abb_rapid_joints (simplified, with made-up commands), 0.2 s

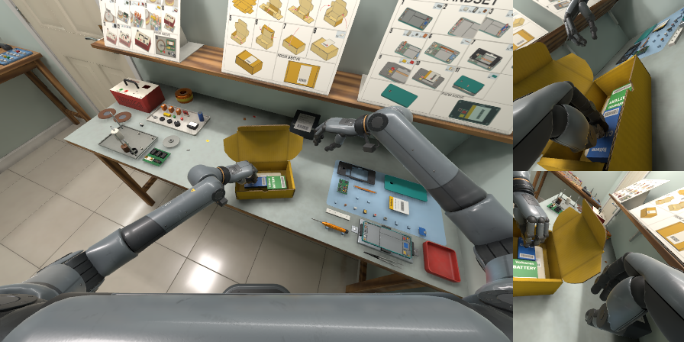R joints 20 55 -19 104 81 -56 -28, 595 -238 969, 12 16 -98, 61 77 20, 24, tips 16 27 124, 25 67 125, 6 67 125, -14 67 121. L joints 14 36 -46 104 48 -28 -16, 527 17 838, 22 -31 -92, -51 77 -38, 0, tips 15 -48 120, 24 -52 125, 6 -51 124, -13 -52 121. Torso joints 724. Base. Head 0 54. Camera 120 0 1469, 58 0 -81, 0 -100 0
T_ROB_R: MoveAbsJ [19.7,55.4,-19.2,103.6,80.9,-55.5,-28.2], v10, fine, tool0;
T_ROB_R: g_MoveTo 23.7;
T_ROB_R: Set_thumb [16.5,26.9,123.6];
T_ROB_R: Set_index [25.3,67.0,124.6];
T_ROB_R: Set_middle [5.6,67.1,125.0];
T_ROB_R: Set_ring [-14.4,67.4,120.7];
T_ROB_L: MoveAbsJ [14.5,36.0,-45.8,103.5,48.3,-27.9,-16.2], v10, fine, tool0;
T_ROB_L: g_MoveTo 0.0;
T_ROB_L: Set_thumb [15.2,-48.4,120.2];
T_ROB_L: Set_index [23.9,-51.5,124.6];
T_ROB_L: Set_middle [5.6,-51.2,123.7];
T_ROB_L: Set_ring [-13.0,-51.7,121.2];
Set_torso [724.0];
Set_base [0.0,0.0,0.0];
Set_head [0.0,54.5];

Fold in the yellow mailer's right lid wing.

T_ROB_R: MoveAbsJ [22.9,52.6,-18.5,94.4,90.9,-59.7,-44.7], v200, fine, tool0;
T_ROB_R: g_MoveTo 23.4;
T_ROB_R: Set_thumb [16.6,27.3,123.7];
T_ROB_R: Set_index [25.4,67.0,124.6];
T_ROB_R: Set_ring [-14.6,67.4,120.6];
T_ROB_L: MoveAbsJ [14.8,35.7,-46.3,102.2,49.0,-27.8,-16.6], v30, fine, tool0;
T_ROB_L: Set_thumb [22.2,-77.3,102.7];
T_ROB_L: Set_index [21.8,-29.2,113.2];
T_ROB_L: Set_middle [5.6,-39.5,117.8];
T_ROB_L: Set_ring [-13.5,-52.0,121.2];
